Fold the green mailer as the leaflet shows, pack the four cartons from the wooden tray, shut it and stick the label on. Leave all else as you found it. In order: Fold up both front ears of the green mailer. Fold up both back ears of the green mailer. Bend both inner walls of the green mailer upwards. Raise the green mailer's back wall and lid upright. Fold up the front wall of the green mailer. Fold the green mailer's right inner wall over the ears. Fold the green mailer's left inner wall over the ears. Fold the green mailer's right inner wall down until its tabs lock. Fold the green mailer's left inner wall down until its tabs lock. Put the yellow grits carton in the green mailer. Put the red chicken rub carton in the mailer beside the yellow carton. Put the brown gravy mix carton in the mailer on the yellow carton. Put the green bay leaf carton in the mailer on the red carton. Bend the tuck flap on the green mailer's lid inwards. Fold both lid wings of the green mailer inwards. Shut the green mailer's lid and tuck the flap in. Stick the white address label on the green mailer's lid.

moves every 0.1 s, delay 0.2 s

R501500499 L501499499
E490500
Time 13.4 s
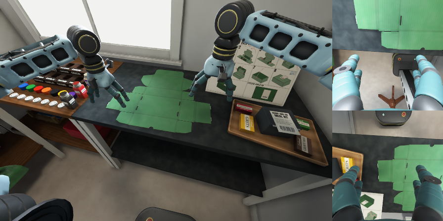C547 R539574341500600500402500518112t519434631i519566631m481566631r481434631e587531283 L442588346500600500598500482112t519566631i519434631m481434631r481566631e391543290 E511547

E465499
E434499
R501499498 E413499
E411499
E433499
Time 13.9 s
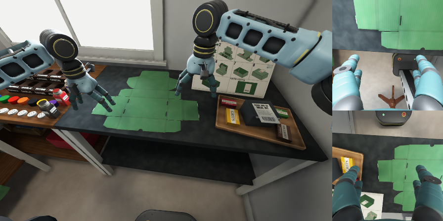C547 R520574346500600500400500502112t519434631i519566631m481566631r481434631e577531296 L424588335500600500600500498112t519566631i519434631m481434631r481566631e383543272 E501547

hold
hold
hold
hold
hold
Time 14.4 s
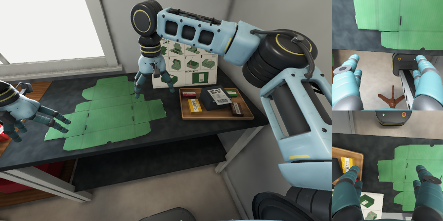C547 R487574347500600500403500474112t519434631i519566631m481566631r481434631e556531315 L398588310500600500597500526112t519566631i519434631m481434631r481566631e376543237 E485547

hold
R501498499t500501500i500499500m500499500r500501500 L501498499t500499500i500501500m500501500r500499500
R501490499t500505500i500495500m500495500r500505500 L501490499t500495500i500505500m500505500r500495500
R501482499 L501482499
R501483499t500504500i500496500m500496500r500504500 L501482499t500495500i500505500m500505500r500495500
R501489499t500504500i500496500m500496500r500504500 Lt500495500i500505500m500505500r500495500
Rt500504500i500496500m500496500r500504500 Lt500495500i500505500m500505500r500495500
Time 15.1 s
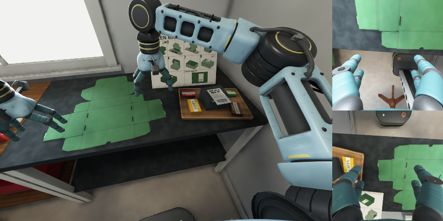C547 R487571347500600500403500474106t519439631i519561631m481561631r481439631e556530315 L397585310500600500597500526107t519561631i519438631m481438631r481562631e376543237 E485547

Rt500504500i500496500m500496500r500504500 L501498499t500496500i500504500m500504500r500496500
Rt500504500i500496500m500496500r500504500 Lt500496500i500504500m500504500r500496500
Rt500504500i500496500m500496500r500504500 Lt500496500i500504500m500504500r500496500
Rt500504500i500496500m500496500r500504500 Lt500496500i500504500m500504500r500496500
Rt500504500i500496500m500496500r500504500 Lt500496500i500504500m500504500r500496500
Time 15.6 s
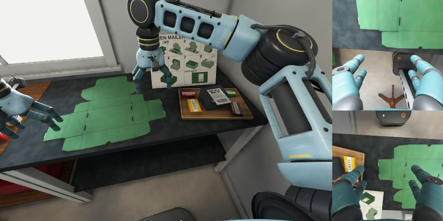C547 R487569347500600500403500474094t519445631i519555632m481555632r481445632e555529315 L397583310500600500597500526093t519554631i519445631m481445631r481555631e376542238 E485547

R503499498t500504500i500496500m500496500r500504500 L502499498t500496500i500504500m500504500r500496500
Rt500504500i500496500m500496500r500504500 Lt500496500i500504500m500504500r500496500
Rt500504500i500496500m500496500r500504500 Lt500496500i500504500m500504500r500496500
Rt500504500i500496500m500496500r500504500 Lt500495500i500504500m500504500r500496500
Rt500504500i500496500m500496500r500504500 Lt500495500i500504500m500504500r500496500
Rt500504500i500496500m500496500r500504500 Lt500495500i500504500m500504500r500496500
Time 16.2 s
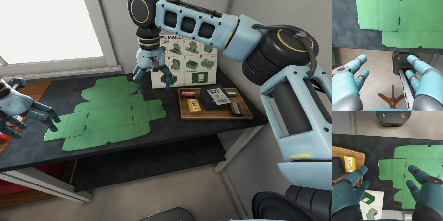C547 R487569347500600500403500474081t519452631i519549631m481549631r481451631e555529315 L398583309500600500597500526080t519547631i519451631m481451631r481549631e376542237 E485547

Rt500504500i500496500m500496500r500504500 Lt500495500i500504500m500504500r500496500
R501498499t500504500i500496500m500496500r500504500 L502497499t500495500i500504500m500504500r500496500
R501493499t500504500i500496500m500496500r500504500e499493500 L502492499t500495500i500505500m500505500r500495500e501492502
R501484499t500504500i500496500m500496500r500504500e499485500 L501484500t500495500i500505500m500505500r500495500e501484502
R501475499t500505500i500496500m500496500r500504500e499476500 L501475500t500495500i500505500m500505500r500495500e501476502
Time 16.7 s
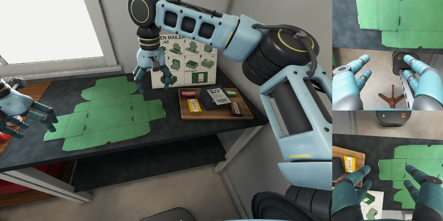C547 R487569347500600500403500474070t519458631i519544631m481544631r481456631e555529315 L398583309500600500597500526067t519540631i519457631m481457631r481543631e376542237 E485547

R501468499t500505500i500496500m500496500r500504500e498471500 L501468499t500495500i500505500m500505500r500495500e501471502
R501464499t500505500i500496500m500496500r500504500e497468499 L501463499t500495500i500505500m500505500r500495500e501468502
R501466499t500505500i500496500m500496500r500504500e498470500 L501466499t500495500i500505500m500505500r500495500e501469502
R502468499t500505500i500495500m500495500r500505500e498470500 L501467499t500495500i500505500m500505500r500495500e501470502
R502470499t500505500i500495500m500495500r500505500e499472500 L502470499t500495500i500505500m500505500r500495500e501471502
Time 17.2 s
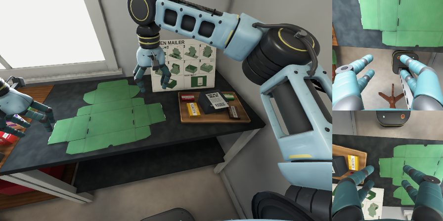C547 R487568347500600500403500474057t519465631i519538631m481538631r481462631e555529315 L398581309500600500597500526052t519532631i519463631m481463631r481537631e376541237 E485547

R502473499t500505500i500495500m500495500r500505500e499473500 L502472499t500495500i500505500m500505500r500495500e500473502
R501474499t500506500i500495500m500495500r500505500e499474500 L501474499t500495500i500505500m500505500r500495500e500473502
R501477499t500506500i500495500m500495500r500505500e500475501 L501478499t500494500i500505500m500505500r500495500e500474501
R501484499t500506500i500494500m500494500r500506500e500481501 L501484499t500494500i500506500m500506500r500494500e500479501
Rt500506500i500494500m500494500r500506500 Lt500494500i500506500m500506500r500494500
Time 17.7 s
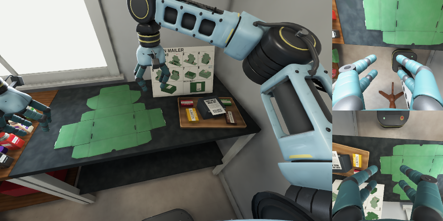C547 R487567347500600500403500474043t519473631i519532632m481532632r481468632e555528315 L398581309500600500597500526038t519524631i519470631m481470631r481530631e376541238 E485547

Rt500506500i500494500m500494500r500506500 Lt500494500i500506500m500506500r500494500
Rt500506500i500494500m500494500r500506500 Lt500494500i500506500m500506500r500494500
Rt500506500i500494500m500494500r500506500 Lt500494500i500506500m500506500r500494500
Rt500506500i500494500m500494500r500506500 Lt500494500i500506500m500506500r500494500
Rt500506500i500494500m500494500r500506500 Lt500494500i500506500m500506500r500494500
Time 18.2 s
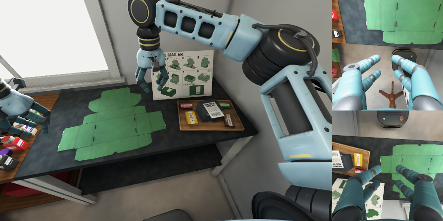C547 R487569347500600500403500474025t519482631i519524632m481524632r481476632e555529315 L398583309500600500597500526020t519515631i519479631m481478631r481521631e376542237 E485547

Rt500506500i500494500m500494500r500506500 Lt500494500i500506500m500506500r500494500
Rt500506500i500494500m500494500r500506500 Lt500495500i500506500m500506500r500494500 B502505499
Rt500506500i500494500m500494500r500506500 Li500506500m500506500r500494500 B507515497
Ri500494500m500494500r500506500 Li500506500m500506500r500494500 B513527495
Ri500494500m500494500r500506500 Li500506500m500506500r500494500 B518538493
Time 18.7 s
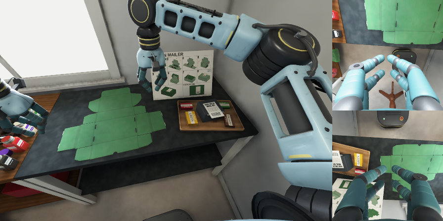C547 R487569347500600500403500474007t519492631i519515632m481515632r481485632e555529315 L398582309500600500597500526002t519506631i519487631m481487631r481513631e375542237 E485547

Ri500494500m500494500r500506500 Lt500499499i500502499m500502499r500498499 B522547492
Rt500501499i500496499m500496499r500504499 Lt500493496i500511495m500510495r500490495 B525553491
Rt500507496i500489495m500490495r500510495 Lt500495498i500506497m500505497r500495497 B527556490
Rt500504498i500494497m500495498r500505498 Lm500504498r500496498 B528557489
Rm500496498r500504498 B527556490
